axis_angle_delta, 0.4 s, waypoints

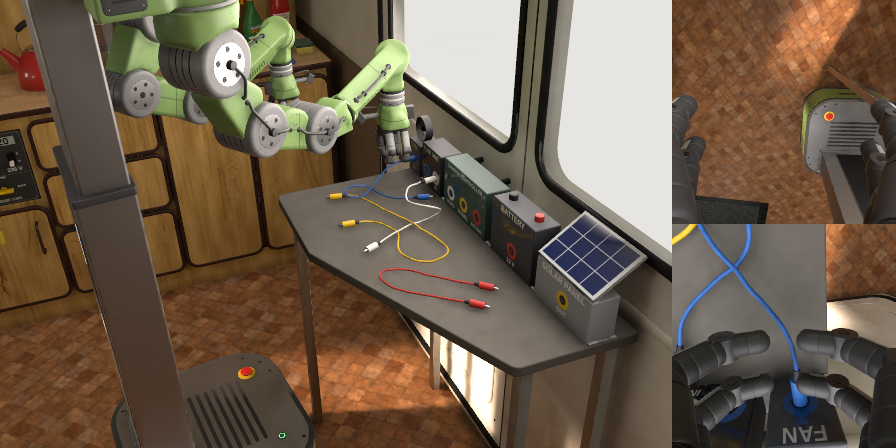R 571 47 56, 0 0 -100, 23 97 0, 17, tips 18 -17 131, 18 17 130, -18 16 130, -18 -16 131. L 416 346 73, 0 0 -100, 0 -100 0, 126, tips 18 74 147, 18 -74 147, -18 -74 147, -18 74 147. Base. Camera -199 -1297 802, 35 78 -51, 90 -44 -6

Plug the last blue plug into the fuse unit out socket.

right position: -7.6 -6.2 -0.6; rotation: -0.01 0.00 -1.00 24.5; gripper: 3.4; thumb: 0.0 -0.9 0.0; index: 0.0 0.8 0.0; middle: 0.0 0.8 0.0; ring: 0.0 -0.8 0.0
left position: -0.1 0.0 0.0; rotation: 1.00 -0.09 0.02 0.1
base: 0.0 0.0 0.0
